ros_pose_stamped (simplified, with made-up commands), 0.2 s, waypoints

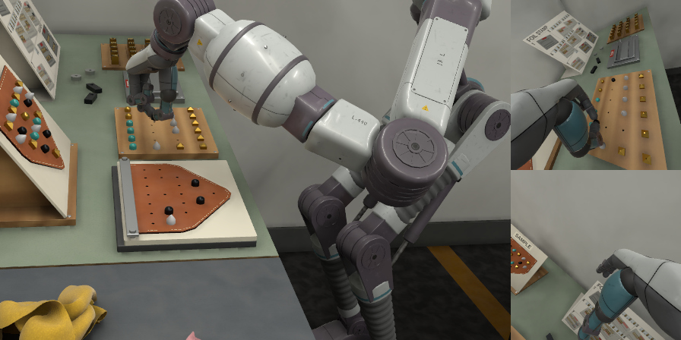R 773 -186 1200, 0 0 -100, 100 0 0, 119, tips 21 -14 152, 30 130 154, 6 130 155. L 643 81 840, -1 4 -100, -39 92 4, 0, tips 23 -42 134, 27 -69 136, 9 -55 81. Camera 1036 1355 1357, -40 -81 -42, -91 41 8
right_pose: {position: {x: 0.7727, y: -0.1861, z: 1.2001}, orientation: {x: 0.707, y: 0.707, z: 0.001, w: 0.002}}
right_gripper: {position: 0.1190}
right_thumb: {thumb_x: 0.0213, thumb_y: -0.0136, thumb_z: 0.1519}
right_index: {index_x: 0.0299, index_y: 0.1296, index_z: 0.1536}
right_middle: {middle_x: 0.0057, middle_y: 0.1302, middle_z: 0.1545}
left_pose: {position: {x: 0.6428, y: 0.0812, z: 0.8396}, orientation: {x: 0.197, y: -0.980, z: -0.022, w: 0.003}}
left_gripper: {position: 0.0000}
left_thumb: {thumb_x: 0.0235, thumb_y: -0.0417, thumb_z: 0.1339}
left_index: {index_x: 0.0272, index_y: -0.0689, index_z: 0.1363}
left_middle: {middle_x: 0.0088, middle_y: -0.0546, middle_z: 0.0814}

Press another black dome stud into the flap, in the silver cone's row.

right_pose: {position: {x: 0.7727, y: -0.1864, z: 1.2000}, orientation: {x: 0.707, y: 0.707, z: 0.001, w: 0.001}}
left_pose: {position: {x: 0.6555, y: 0.1351, z: 0.8396}, orientation: {x: 0.193, y: -0.981, z: -0.025, w: 0.005}}
left_gripper: {position: 0.0001}
left_thumb: {thumb_x: 0.0255, thumb_y: -0.0507, thumb_z: 0.1300}
left_index: {index_x: 0.0291, index_y: -0.0599, index_z: 0.1313}
left_middle: {middle_x: 0.0088, middle_y: -0.0554, middle_z: 0.0798}
